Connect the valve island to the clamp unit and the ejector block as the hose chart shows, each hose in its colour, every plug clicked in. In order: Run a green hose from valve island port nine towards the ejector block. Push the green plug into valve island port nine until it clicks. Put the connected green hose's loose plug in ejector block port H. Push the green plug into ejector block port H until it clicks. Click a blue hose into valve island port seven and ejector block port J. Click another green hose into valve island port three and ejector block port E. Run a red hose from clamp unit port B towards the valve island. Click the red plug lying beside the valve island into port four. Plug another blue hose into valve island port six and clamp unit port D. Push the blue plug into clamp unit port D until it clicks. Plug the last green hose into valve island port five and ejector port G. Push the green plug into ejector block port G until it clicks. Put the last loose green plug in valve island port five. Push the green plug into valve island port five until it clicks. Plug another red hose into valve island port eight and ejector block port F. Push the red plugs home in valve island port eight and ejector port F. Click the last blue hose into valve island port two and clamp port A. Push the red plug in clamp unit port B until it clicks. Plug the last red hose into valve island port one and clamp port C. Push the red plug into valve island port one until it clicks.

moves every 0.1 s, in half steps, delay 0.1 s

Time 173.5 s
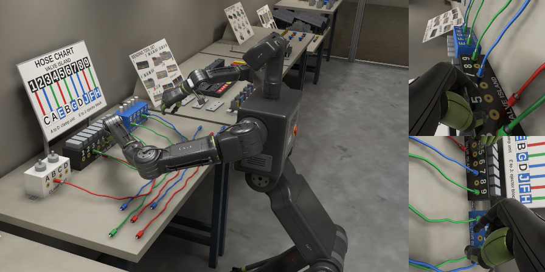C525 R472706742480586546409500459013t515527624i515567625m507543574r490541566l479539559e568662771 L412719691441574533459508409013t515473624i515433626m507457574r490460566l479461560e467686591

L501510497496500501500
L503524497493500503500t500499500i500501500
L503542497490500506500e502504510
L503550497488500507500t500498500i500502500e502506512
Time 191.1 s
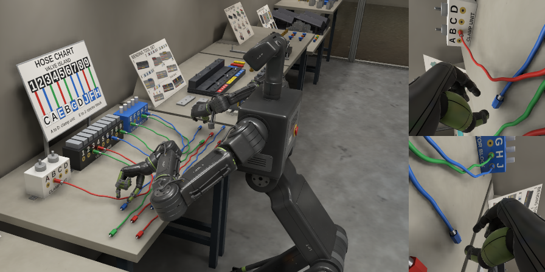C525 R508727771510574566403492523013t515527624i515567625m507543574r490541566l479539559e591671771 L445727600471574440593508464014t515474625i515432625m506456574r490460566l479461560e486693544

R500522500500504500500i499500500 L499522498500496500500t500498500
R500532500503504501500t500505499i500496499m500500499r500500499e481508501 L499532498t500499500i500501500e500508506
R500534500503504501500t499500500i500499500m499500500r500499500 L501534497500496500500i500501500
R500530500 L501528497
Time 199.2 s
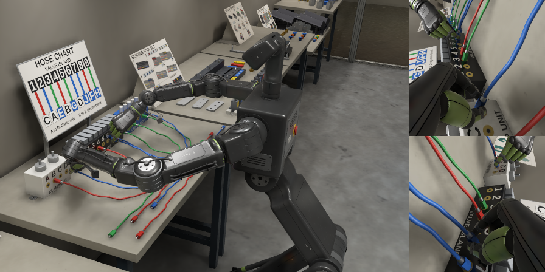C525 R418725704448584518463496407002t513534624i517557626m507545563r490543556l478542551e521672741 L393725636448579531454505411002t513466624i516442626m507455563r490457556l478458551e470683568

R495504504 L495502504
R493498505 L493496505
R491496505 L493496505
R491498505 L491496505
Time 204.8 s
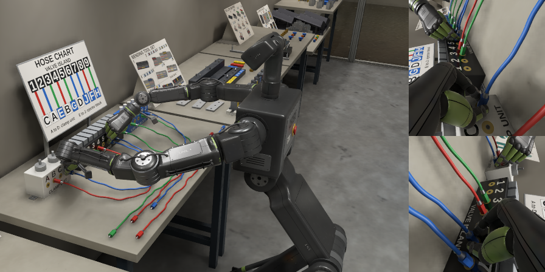C525 R414726706449584517463496407002t515534624i516558626m507545563r490543556l478542551e518675737 L387726639448580531454505412001t518466624i516444626m507455563r490457556l478458551e468682578

Rt500495500i500504500 L493496505t501473489i505526487
R502498499t500494500i499506500m500499505r500498504l500498503 L491496505t501471488i506528486
Rt500496500m500499504r500499504l501497505 Lt501470487i506529485
R500498500i499503500m500499508r500498507l501498506 L497498503t500470487
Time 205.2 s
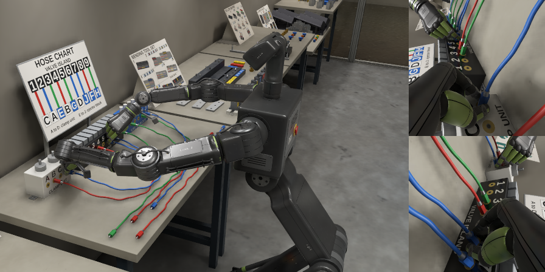C525 R414726706449584517463497407010t514529624i515564626m507544565r490542558l478541552e518675736 L387726639449580531453505412001t520466624i516444626m507455563r490457556l478458551e467681582

Rr500500504 L501498502
Rr500500503l500500503 L504496500
Rm500500502r500500502 L506496500
Rm500500502r500500502l500500502 Le500496494
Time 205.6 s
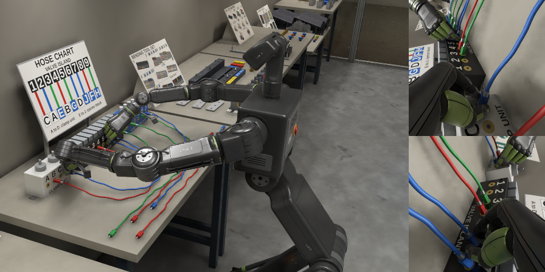C525 R414727706450585517462497407011t514528624i515566626m507543571r490541563l479540557e518675736 L387726639449580531453505412001t520466624i516444626m507455563r490457556l478458551e467682579

Rt501500501r500500502e500492500
Rm499500502r500499502 Lt499477491i504523490
Lt499485495i503515494
Li502514494
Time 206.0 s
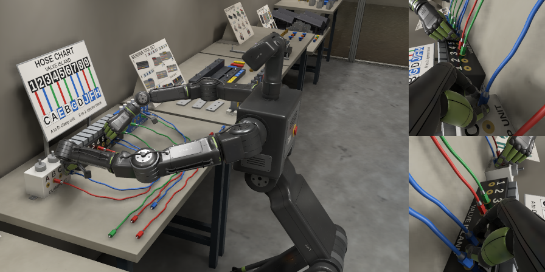C525 R414726706449585517462497407011t515529625i515566626m506543573r490541566l478540559e518674737 L387726639448580531453505412001t520466624i517444626m507455563r490457556l478458551e467681578

Rm500501501
R505498502l500499501 L505496502
L507496502
hold
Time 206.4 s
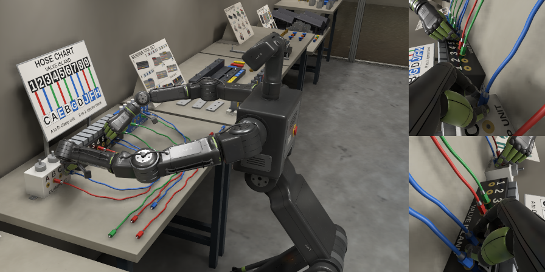C525 R414726706449585517463497407011t515529625i515566626m506544574r490540566l478539560e518674737 L387726639448580531454505412002t519467624i516443626m507455563r490457556l478458551e467682577

Rt500499500 Lt500481494i503517494
Rt500499499 Lt501478492i504520492
Lt501475490i504523490
Lt500487496i501512496
Lt499500500i498501499
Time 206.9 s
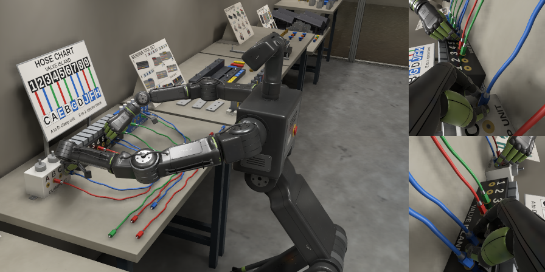C525 R414726706450585517463497407011t515529624i515566626m506544574r490540566l478539560e518674737 L387726639448580531454505411002t519466624i519443626m507455563r490457556l478458551e467682577

Rt499498500 Lt500503500i498498500
Lt500504500i499496500
Lt499506499i498491499m500500502r500501502l500501501
Rt500498501 Lt498505499i499493499m500503504r500504504l501503503
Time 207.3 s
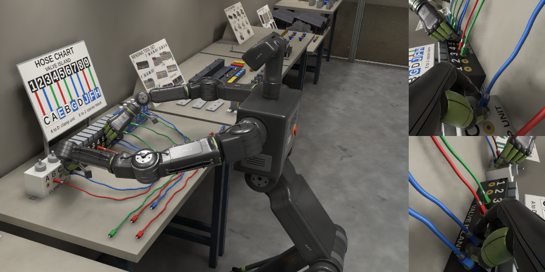C525 R414726706449585517463497407011t515529624i515566626m506544574r490540566l478539560e518674737 L388726639449580531453505412007t519470625i516441626m507455563r490457556l478458551e467682577

L502498499t497502500m500501505r500501505l500501504
Lt497499500i500499500m500501508r500501503l500501503
Lr500499505l501501506
Lt496499500
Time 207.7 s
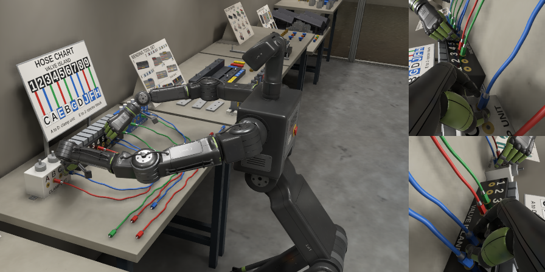C525 R414726706449585517462497407011t515528624i515566626m506544574r490540566l478539560e518674737 L387726639449580531453505412012t518473624i515434625m507457570r490459561l478460555e467682577

L505496502t496499500m499500502
L507496502t495499500m499500502r500500502
L518498495497494499500
L536502488495482493500r500501501
